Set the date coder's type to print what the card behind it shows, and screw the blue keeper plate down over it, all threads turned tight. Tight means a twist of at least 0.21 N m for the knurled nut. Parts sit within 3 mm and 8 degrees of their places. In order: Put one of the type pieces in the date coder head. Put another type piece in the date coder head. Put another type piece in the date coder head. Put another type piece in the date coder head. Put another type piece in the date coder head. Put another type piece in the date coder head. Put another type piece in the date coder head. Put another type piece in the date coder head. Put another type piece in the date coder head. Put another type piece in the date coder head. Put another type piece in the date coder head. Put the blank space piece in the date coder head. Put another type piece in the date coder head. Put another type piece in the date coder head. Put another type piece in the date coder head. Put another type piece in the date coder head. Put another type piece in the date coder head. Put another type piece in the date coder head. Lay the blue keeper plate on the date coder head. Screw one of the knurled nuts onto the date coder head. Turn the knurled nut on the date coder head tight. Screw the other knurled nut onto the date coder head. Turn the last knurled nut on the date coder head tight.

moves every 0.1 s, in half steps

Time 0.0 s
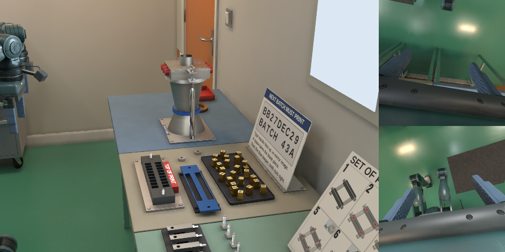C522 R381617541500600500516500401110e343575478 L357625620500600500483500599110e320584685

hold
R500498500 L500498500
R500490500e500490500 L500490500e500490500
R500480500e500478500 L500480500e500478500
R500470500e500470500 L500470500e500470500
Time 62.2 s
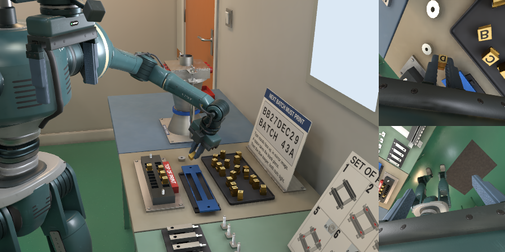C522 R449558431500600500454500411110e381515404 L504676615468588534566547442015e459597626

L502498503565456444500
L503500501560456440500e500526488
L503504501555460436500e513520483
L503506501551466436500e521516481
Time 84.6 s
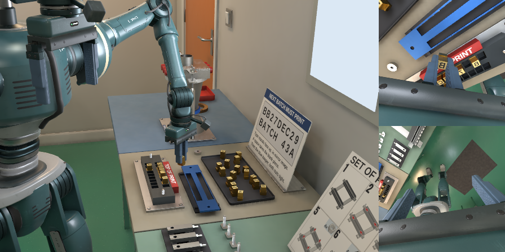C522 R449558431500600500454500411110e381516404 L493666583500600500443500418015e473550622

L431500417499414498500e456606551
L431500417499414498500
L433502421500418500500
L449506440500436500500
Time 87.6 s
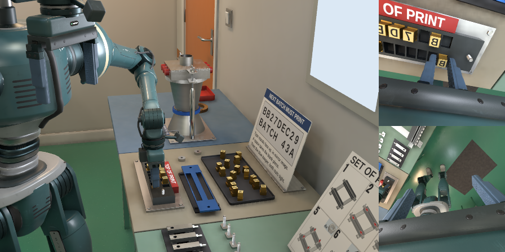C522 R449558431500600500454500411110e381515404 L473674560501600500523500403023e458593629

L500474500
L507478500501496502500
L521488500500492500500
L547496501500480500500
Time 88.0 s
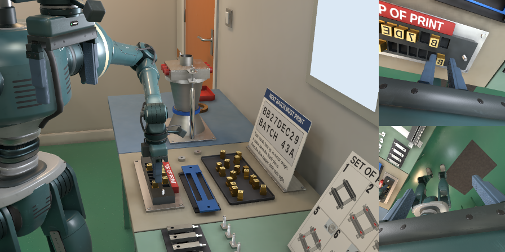C522 R449558431500600500454500411110e381515404 L477670560500600500528500404023e459591629

L575500502500466500500
L606500503500454500500
L625500504500446500500
L634502503500442500500
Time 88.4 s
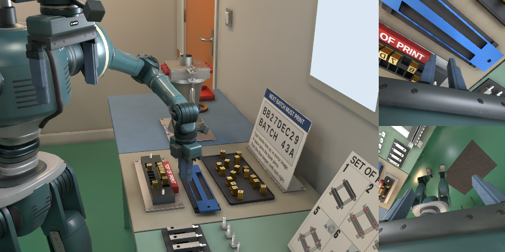C522 R449558431500600500454500411110e381515403 L501670560500600500561500420023e461599624

L636506504499442498500
L634508503499442498500
L635512505500442500500
L635514505502442499500
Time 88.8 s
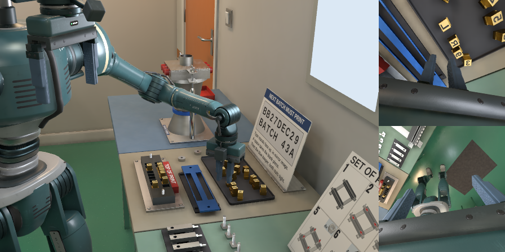C522 R449558431500600500454500411110e381515404 L527672561499600499586500450023e470612609

L632516504501442497500
L620514504501448497500
L601512504502456499500
L569508504502470496500
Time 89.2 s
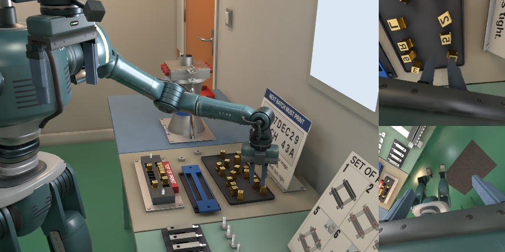C522 R449558431500600500454500411110e381515403 L553675561498600499599501487023e484613589

L541504504502482496500
L519502505
hold
L501502502
hold
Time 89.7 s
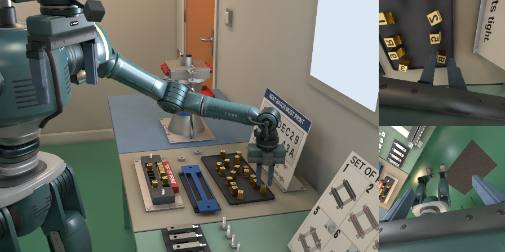C522 R449558431500600500454500411110e381515403 L559676562500600500600500495023e487611584

L500504500
L500516500
L499530498
L499526498
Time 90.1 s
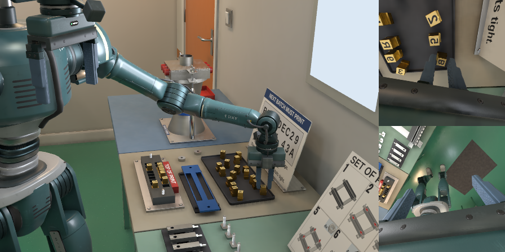C522 R449558431500600500454500411110e381515404 L559679562500600500600500494023e487612583

L500516500500498500500
hold
L500502500500500500477
hold
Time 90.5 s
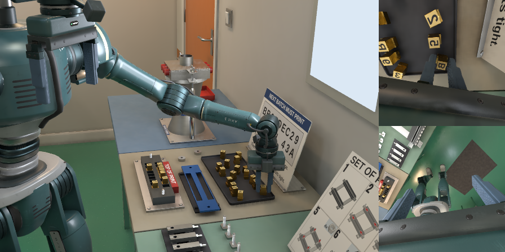C522 R449558431500600500454500411110e381515404 L558681562500600500600500495023e487612582

hold
hold
L498502501
L500494500
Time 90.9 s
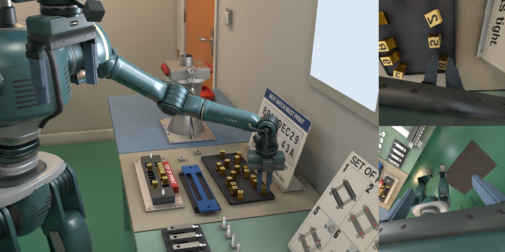C522 R449558431500600500454500411110e381515404 L558681562500600500600500495015e487612582

L500484500
L500468500
L498456501
L497450502500504500500
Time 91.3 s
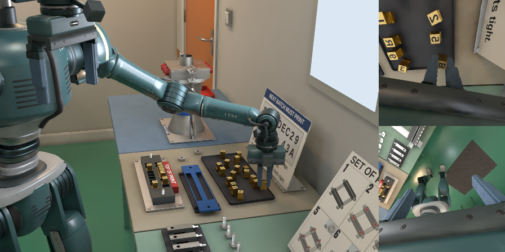C522 R449558431500600500454500411110e381515404 L558676562500600500600500495015e487611585

L493452500500510500500
L475462501500526500500
L453474499500548500500
L433488500500574500500e462506562
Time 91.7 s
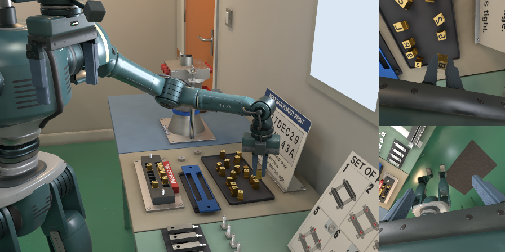C522 R449558431500600500454500411110e381515403 L554667562501600500598499480015e484610593

L414496499501594502500e455500570
L405500500501602502500e454486575
L401500500499606503500e457474573
L397502497499610503500
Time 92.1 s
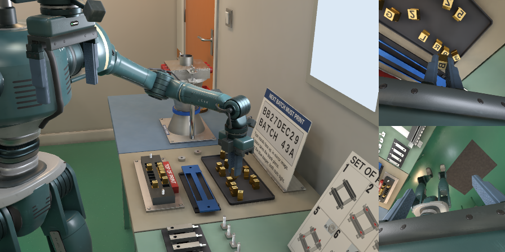C522 R449558431500600500454500411110e381516404 L532666562501600500552500414015e474607610

L400502498501610502500
L398500499500612500500
L401500500498608501500
L398500499499610503500
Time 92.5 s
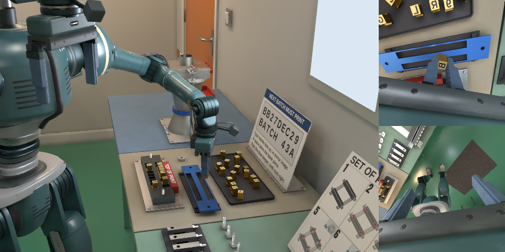C522 R449558431500600500454500411110e381516404 L513666562501600500481500402015e467596622

L400502498501608502500
L407500499500602500500
L412500500501596502500
L431504501499574503500
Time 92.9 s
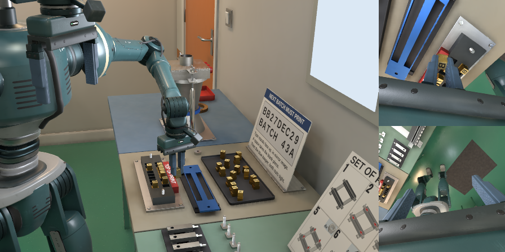C522 R449558431500600500454500411110e381516404 L488666562501600500411501454015e465584628

L456512500498550501500
L477520500500528500500
L491526501
L498524501
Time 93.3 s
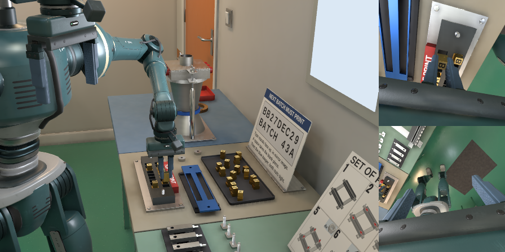C522 R449558431500600500454500411110e381516404 L482670562500600500403500477015e464584628

L500518500500500500500
hold
hold
hold
L502500499
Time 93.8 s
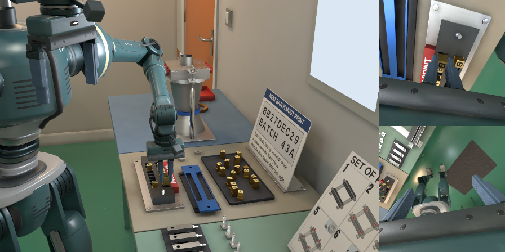C522 R449558431500600500454500411110e381516404 L482673562500600500403500477015e464586628

L501502497
L501504497
L500508500
L500510500
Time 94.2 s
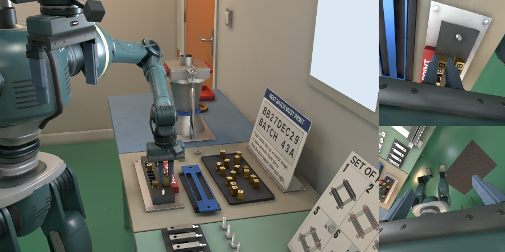C522 R449558431500600500454500411110e381516404 L482674561500600500403500477015e464587627

L500510500
L502510499
L503512501
L503510501500500500510
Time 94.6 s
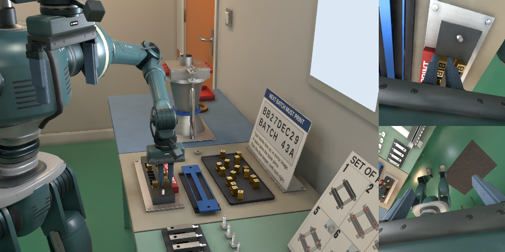C522 R449558431500600500454500411110e381516404 L482676561500600500403500477015e463589627

L503504501500500500508
hold
hold
L498500501
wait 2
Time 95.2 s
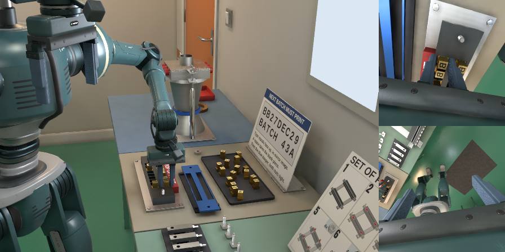C522 R449558431500600500454500411110e381516404 L482677562500600500403500477023e463589627

hold
L500492500
L500484500
L500476500
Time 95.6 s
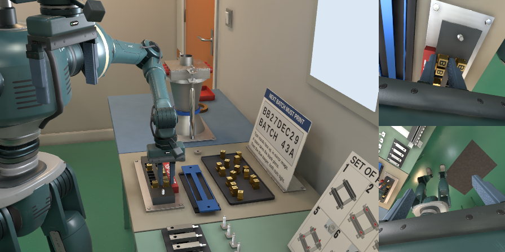C522 R449558431500600500454500411110e381516404 L482674562500600500403500477023e464588627

L502472499
L509480499
L520490498
L546498499500498500500
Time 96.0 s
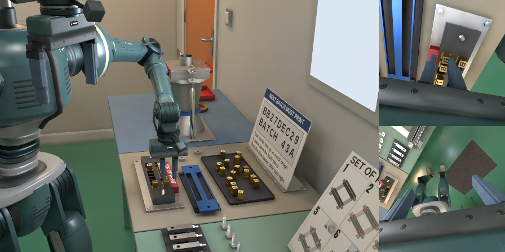C522 R449558431500600500454500411110e381516404 L484670561500600500403500477023e464586628

L575506498
L605510497500498500500
L625512497500496500500
L631514495500496500500
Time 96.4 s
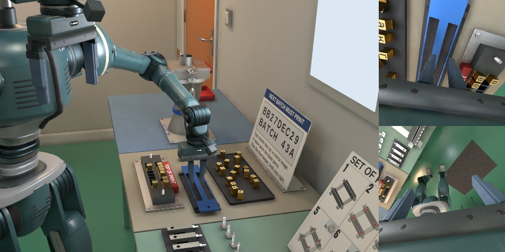C522 R449558431500600500454500411110e381516404 L510673561499600500403499474023e468596622

L631514495
L616512497499498498500
L594510499501496497500
L562508499
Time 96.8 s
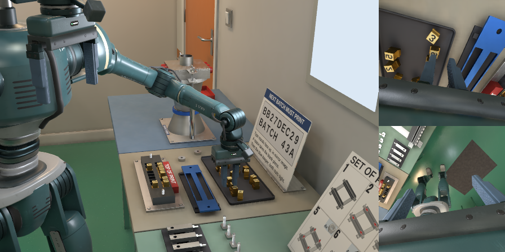C522 R449558431500600500454500411110e381516404 L533675560499600500404499472023e476606609

L534506499
L514502501
hold
hold
L498502501500500500500
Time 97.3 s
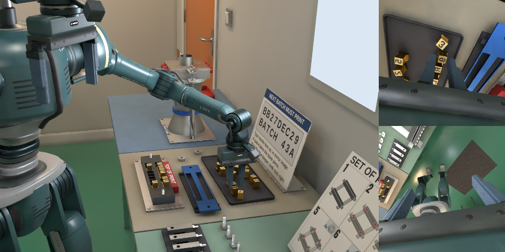C522 R449558431500600500454500411110e381516404 L536676560500600500404500472023e478607605

L498504501
L500516500
L500528500500498500500
L500526500
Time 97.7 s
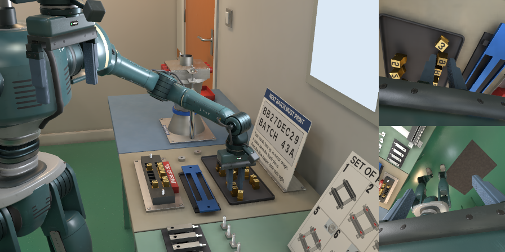C522 R449558431500600500454500411110e381516404 L536678560500600500404500472023e477609605

L500516500
hold
L499502498500500500477
hold
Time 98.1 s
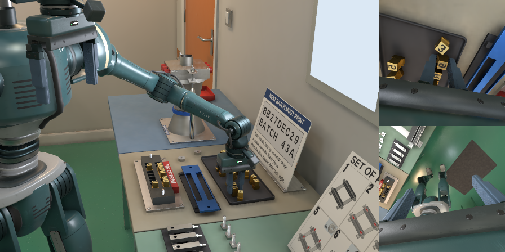C522 R449558431500600500454500411110e381516404 L536681560500600500404500472019e477609604

hold
hold
L500498500
L498484501
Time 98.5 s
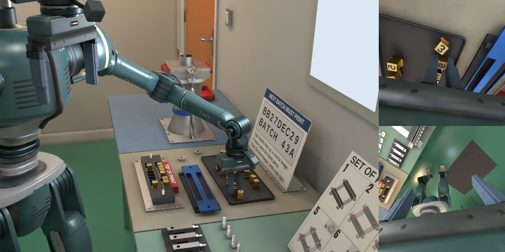C522 R449558431500600500454500411110e381516404 L536681560500600500404500472015e477609604

L500466500
L500444500
L499432503
L489446509
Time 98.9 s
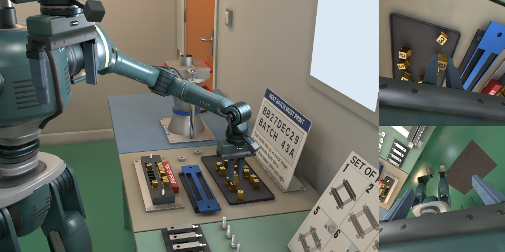C522 R449558431500600500454500411110e381516404 L536670560500600500404500472015e478605607

L473470518500502500500
L446488534
L422496550
L404500562500502500500
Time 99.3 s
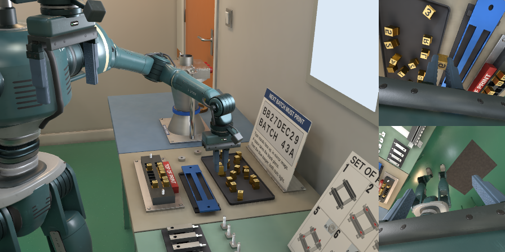C522 R449558431500600500454500411110e381516404 L525666567501600500404501472015e472596619

L392500569500504500500
L388500570
L384500572499502503500
L387500572499504503500
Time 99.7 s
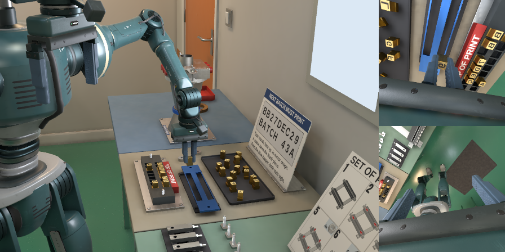C522 R449558431500600500454500411110e381516404 L500666583501600500403501475015e465563629

L388500574
L399500565
L414500555500502500500
L440504540
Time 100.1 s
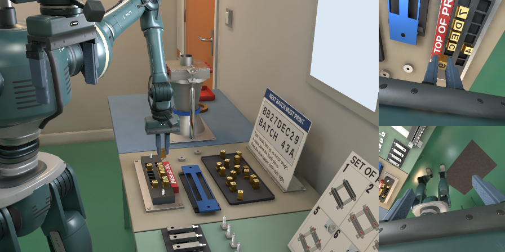C522 R449558431500600500454500411110e381516404 L476666598500600500403500477015e463543625

L465510523
L485520511
L498528504
L501524502
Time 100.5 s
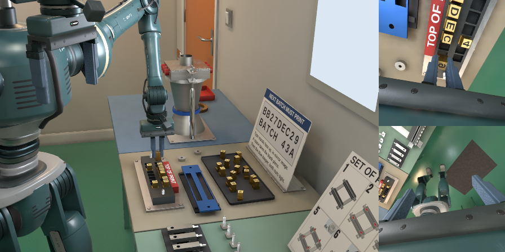C522 R449558431500600500454500411110e381516404 L473670601500600500403500477015e462545627

L500516500
L500508500
hold
hold
L500500500
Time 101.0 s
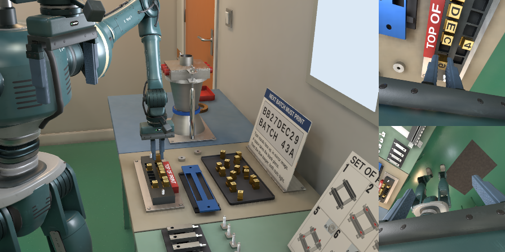C522 R449558431500600500454500411110e381516404 L473673601500600500403500477015e462548628

L500504500
L499508498500502500500
L499510498
L500512500
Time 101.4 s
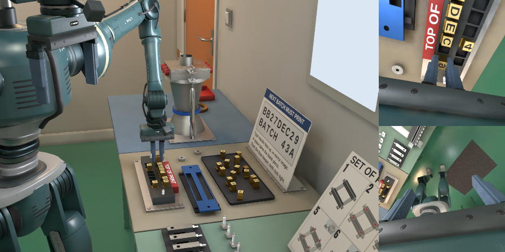C522 R449558431500600500454500411110e381516404 L472675600500600500403500478015e463550628

L502510499
L502510499500500500510
L502508499500500500506
hold
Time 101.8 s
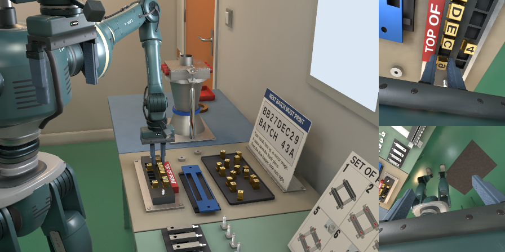C522 R449558431500600500454500411110e381516404 L473677600500600500403500478021e463552629

hold
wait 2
L500492500
L500484500
L502476499
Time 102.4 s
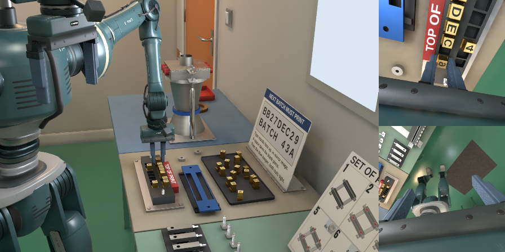C522 R449558431500600500454500411110e381516404 L473675600500600500403500478021e463550628

L505474501500502500500
L521480509500512500500
L540490514500524500500
L563498521501536502500
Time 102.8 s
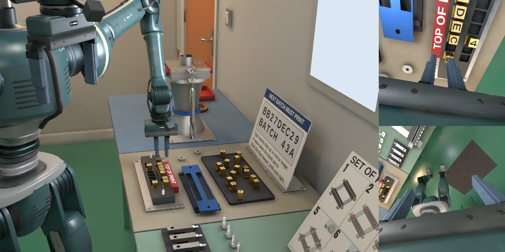C522 R449558431500600500454500411110e381516404 L476671601500600500401500484021e464545626

L580500525501546502500e540494472
L587500526498550501500
L588502528498550501500
L586504529499550498500
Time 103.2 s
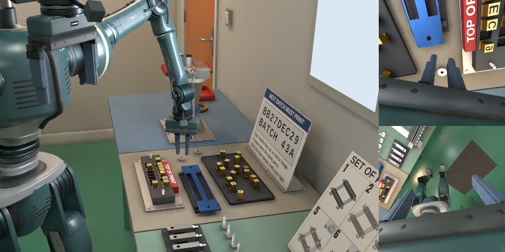C522 R449558431500600500454500411110e381516404 L496671608499600500403499522021e470547623

L597506532499556498500
L616510537500568500500
L621512536500570500500
L613510539502566499500
